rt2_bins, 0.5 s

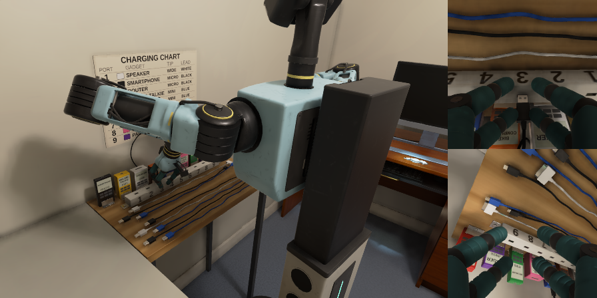R 404 -176 136, 30 28 -91, -69 73 0, 29, tips 19 -23 131, 19 23 131, -19 18 131, -19 -18 131. L 452 157 55, 39 10 -92, -15 99 4, 17, tips 19 17 131, 19 -16 131, -19 -12 130, -19 15 131. Base. Camera -322 557 579, 68 -60 -42, -65 -76 5

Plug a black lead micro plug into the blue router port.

0 128 128 128 128 128 128 188 128 128 128 128 128 128 128 128 128 128 128 128 128 128 121 128 128 128 217 128 128 128 128 128 128 128 128 128 128 128 128 128 128 128
